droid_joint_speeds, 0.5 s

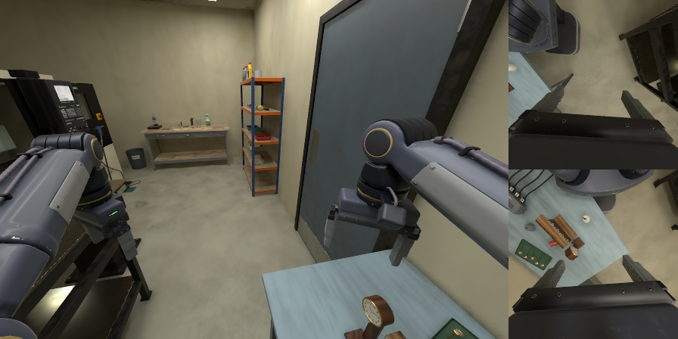R joints -40 17 1 65 -16 110 38, 370 -73 495, 0 0 -100, 0 100 0, 110. L joints 58 -20 13 82 -10 103 -48, 203 445 464, 0 0 -100, 0 100 0, 110. Torso joints 555. Base. Head 22 24. Camera 57 34 784, 85 34 -41, 37 -93 0

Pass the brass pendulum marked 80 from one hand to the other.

[0.00, 0.00, 0.00, 0.00, 0.00, 0.00, 0.00, 0.00, 0.00, 0.00, 0.00, 0.00, 0.00, 0.00, 0.00, 0.00, 0.000, 0.010, -0.104, 0.187, 0.00, 0.00]
